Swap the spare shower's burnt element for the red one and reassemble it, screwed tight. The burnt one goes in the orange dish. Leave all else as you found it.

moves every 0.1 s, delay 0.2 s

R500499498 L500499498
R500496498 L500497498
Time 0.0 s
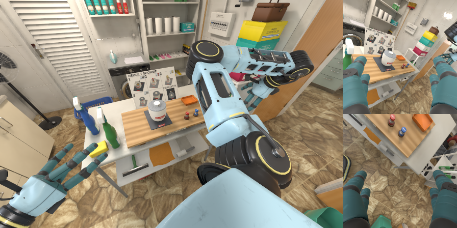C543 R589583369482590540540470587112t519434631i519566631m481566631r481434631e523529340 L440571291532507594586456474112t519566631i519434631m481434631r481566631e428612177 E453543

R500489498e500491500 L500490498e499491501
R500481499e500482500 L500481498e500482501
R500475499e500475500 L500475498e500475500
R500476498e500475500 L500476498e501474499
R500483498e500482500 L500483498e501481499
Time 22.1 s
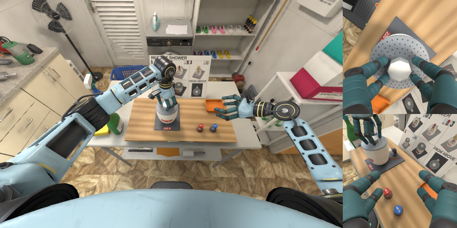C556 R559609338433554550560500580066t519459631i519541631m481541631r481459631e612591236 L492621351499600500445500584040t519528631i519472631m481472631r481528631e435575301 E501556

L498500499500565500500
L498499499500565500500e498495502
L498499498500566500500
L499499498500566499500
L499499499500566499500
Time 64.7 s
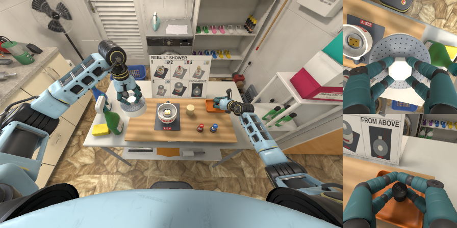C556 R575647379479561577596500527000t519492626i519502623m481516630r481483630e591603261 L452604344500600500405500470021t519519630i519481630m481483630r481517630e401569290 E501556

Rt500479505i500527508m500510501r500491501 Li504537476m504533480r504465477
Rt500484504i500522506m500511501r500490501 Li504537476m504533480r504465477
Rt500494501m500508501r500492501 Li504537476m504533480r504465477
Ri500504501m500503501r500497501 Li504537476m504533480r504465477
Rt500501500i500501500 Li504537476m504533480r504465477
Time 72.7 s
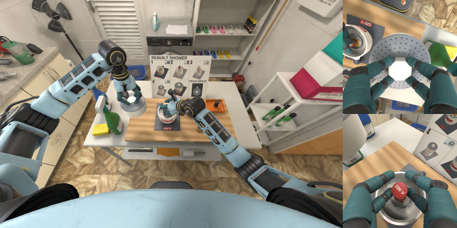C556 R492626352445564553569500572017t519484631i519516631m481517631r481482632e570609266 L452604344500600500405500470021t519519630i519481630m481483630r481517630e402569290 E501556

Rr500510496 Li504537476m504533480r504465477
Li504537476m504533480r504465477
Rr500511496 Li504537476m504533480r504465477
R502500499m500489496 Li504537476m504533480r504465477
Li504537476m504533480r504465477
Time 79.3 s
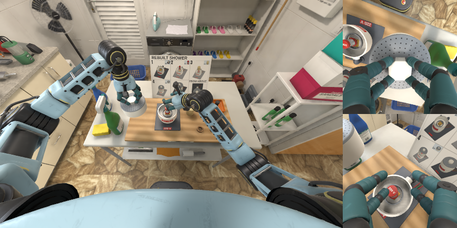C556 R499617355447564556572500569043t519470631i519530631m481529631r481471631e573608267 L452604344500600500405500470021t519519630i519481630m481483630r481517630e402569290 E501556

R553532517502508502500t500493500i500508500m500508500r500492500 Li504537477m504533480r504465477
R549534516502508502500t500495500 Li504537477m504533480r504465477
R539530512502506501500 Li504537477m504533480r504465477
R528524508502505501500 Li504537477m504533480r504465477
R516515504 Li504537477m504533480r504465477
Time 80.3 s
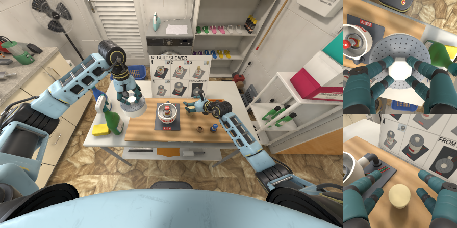C556 R529636366453559566582500558063t519460631i519540631m481540631r481460631e585607259 L452604344500600500405500470021t519519630i519481630m481483630r481517630e402569290 E501556

Li504537477m504533480r504465477
Li504537477m504533480r504465477
R499499499 Li504537477m504533480r504465477
Li504537477m504533480r504465477
Li504537477m504533480r504465477
Li504537477m504533480r504465477
Li504537477m504533480r504465477
Li504537477m504533480r504465477
R500500498 Li504537477m504533480r504465477
R500502498 Li504537477m504533480r504465477
R500506498t500502500i500497500m500497500r500503500e495502499 Li504537477m504533480r504465477
R501512499t500506500i500491500m500491500r500508500 Li504537476m504533480r504465477
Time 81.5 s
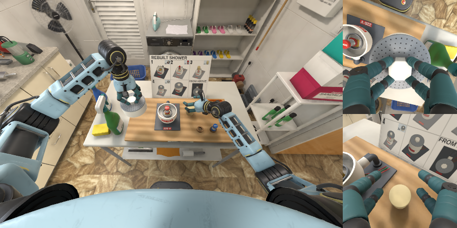C556 R528636366453559566582500558063t519460631i519540631m481540631r481460631e585607259 L452604344500600500405500470021t519519630i519481630m481483630r481517630e402569290 E501556

R501516499t500501500i500498500m500498500r500502500 Li504537476m504533480r504465477
R500518498i500501500m500501500 Li504537477m504533480r504465477
R500517498t500498500 Li504537477m504533480r504465477
R500513498r500498500 Li504537477m504533480r504465477
R500508499 Li504537477m504533480r504465477
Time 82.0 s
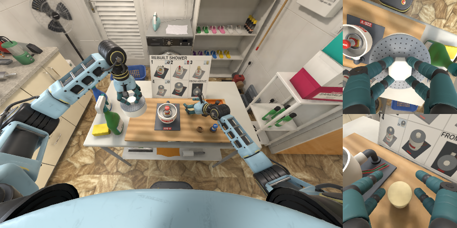C556 R529641366453559566582500558057t519463631i519536631m481536631r481464631e584608258 L452604344500600500405500470021t519519630i519481630m481483630r481517630e402569290 E501556

Li504537477m504533480r504465477
Li504537477m504533480r504465477
Li504537477m504533480r504465477
Rt500505500i500495500m500495500r500505500 Li504537476m504533480r504465477
Li504537476m504533480r504465477
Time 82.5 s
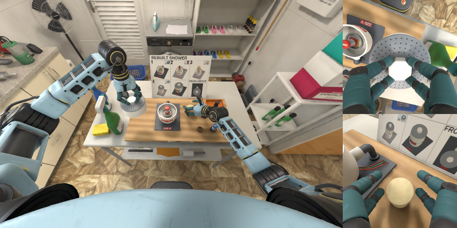C556 R528645366453559566582500558059t519462631i519538631m481538631r481462631e583608258 L452604344500600500405500470021t519519630i519481630m481483630r481517630e402569290 E501556

Rt500505500i500495500m500495500r500505500 Li504537477m504533480r504465477
Rt500505500i500495500m500495500r500505500 Li504537477m504533480r504465477
Rt500505500i500495500m500495500r500505500 Li504537477m504533480r504465477
Rt500501500i500499500m500499500r500501500 Li504537477m504533480r504465477
Rt500502499i500495499m500495499r500505499 Li504537477m504533480r504465477
Rt500505499i500491498m500490498r500510498 Li504537477m504533480r504465477
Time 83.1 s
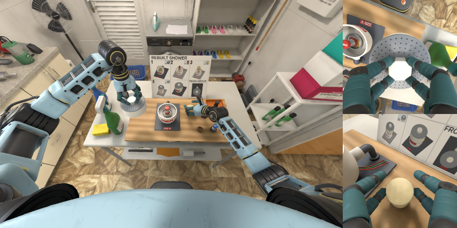C556 R528645366453559566582500558045t519470631i519531631m481532631r481468631e583608258 L452604344500600500405500470021t519519630i519481630m481483630r481517630e402569290 E501556

Rt500508498i500488497m500486497r500514497 Li504537476m504533480r504465477
Rt500506499 Li504537476m504533480r504465477
R500498498t500497501i500505501m500498500r500502500 Li504537477m504533480r504465477
R500493498t500495502m500497501r500503501 Li504537477m504533480r504465477
R500485498i500508502 Li504537477m504533480r504465477
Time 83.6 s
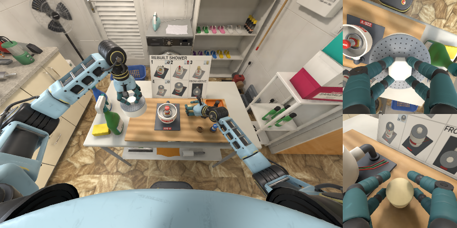C556 R528645366453559566582500558027t519477629i519520628m481530631r481470631e583608258 L452604344500600500405500470021t519519630i519481630m481483630r481517630e402569290 E501556

R499472498500499500500m500495500r500505500 Li504537477m504533480r504465477
R495458497500497500500i500501501 Li504537477m504533480r504465477
R488448495500495500500m500494499r500506499e503495510 Li504537477m504533480r504465477
R479443492500494500500m500493499r500507499 Li504537476m504533480r504465477
R468445488500494500500 Li504537476m504533480r504465477
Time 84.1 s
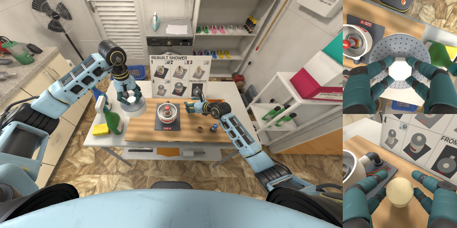C556 R528637365452559565581500559040t519472631i519528631m481531632r481469632e585607258 L452604344500600500405500470021t519519630i519481630m481483630r481517630e402569290 E501556

R458450484500493500500m500492499r500508499 Li504537477m504533480r504465477
R450458481500493500500 Li504537477m504533480r504465477
R445467480500493500500m500491499r500508498e475502517 Li504537477m504533480r504465477
R444478479500493500500m500491498r500509498e471503513 Li504537477m504533480r504465477
R447488479500494501500 Li504537477m504533480r504465477
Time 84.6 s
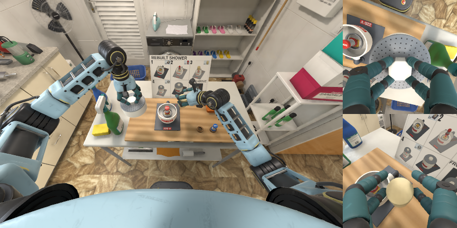C556 R512614359446559560575500566040t519472631i519528631m481531632r481469632e582606264 L452604344500600500405500470021t519519630i519481630m481483630r481517630e402569290 E501556

R458495483500495501500m500490498r500510498 Li504537477m504533480r504465477
R472500488 Li504537477m504533481r504465477
R486502493500498500500m500489498r500511498 Li504537477m504533481r504465477
Li504537477m504533480r504465477
Rm500488498 Li504537477m504533480r504465477
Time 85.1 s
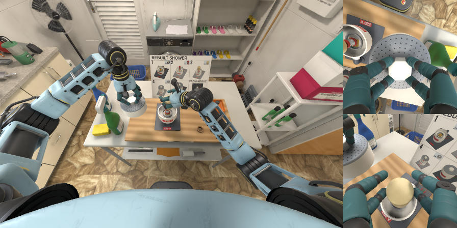C556 R493610352442559556570500571040t519472631i519528631m481531631r481470631e572607268 L452605344500600500405500470021t519519630i519481630m481483630r481517630e402569290 E501556

Rr500512497 Li504537477m504533480r504465477
Rm500487497 Li504537477m504533480r504465477
Rr500513497 Li504537477m504533480r504465477
Li504537477m504533480r504465477
Rm500486497r500514497 Li504537477m504533480r504465477
Li504537477m504533480r504465477
Li504537477m504533480r504465477
Rm500485497r500515497 Li504537477m504533480r504465477
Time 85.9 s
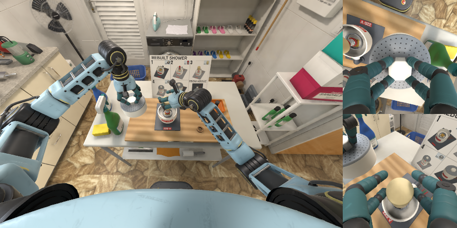C556 R492610352442559556569500572040t519472631i519528631m481530631r481470631e571607268 L452605344500600500405500470021t519519630i519481630m481483630r481517630e402569290 E501556

Li504537477m504533480r504465477
Rm500484496r500516496 Li504537477m504533480r504465477
Li504537477m504533480r504465477
R501501499 Li504537477m504533480r504465477
R502503499m500483496r500517496 Li504537477m504533480r504465477
R502509499 Li504537477m504533480r504465477
R501514499 Li504537477m504533480r504465477
R501520499m500482495r500518496 Li504537477m504533480r504465477
R501525499 Li504537477m504533481r504465477
R501525499r500519496 Li504537477m504533481r504465477
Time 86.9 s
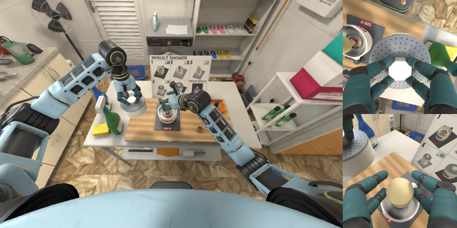C556 R492613352442559556569500572040t519472631i519528631m481530631r481470631e572608267 L452605344500600500405500470021t519519630i519481630m481483630r481517630e402569290 E501556

R501524499m500481495e498505492 Li504537477m504533480r504465477
R500519498 Li504537477m504533480r504465477
R500515498r500520495 Li504537477m504533480r504465477
R500511498m500481495 Li504537477m504533480r504465477
R501507499t500497500i500503500m500483495r500518495 Li504537477m504533481r504465477
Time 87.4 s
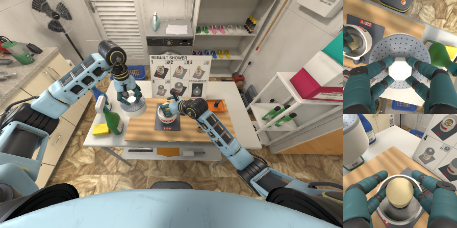C556 R492624352442559556569500572040t519472631i519528631m481530631r481470631e572609264 L452604344500600500405500470021t519519630i519481630m481483630r481517630e402569290 E501556

Rt500488500i500512500m500493498r500508498 Li504537477m504533481r504465477
R501501499m500495498r500506498 Li504537477m504533480r504465477
Rm500496499r500504499 Li504537477m504533480r504465477
Rm500498499r500503499 Li504537477m504533480r504465477
Rm500499499r500501499 Li504537477m504533481r504465477
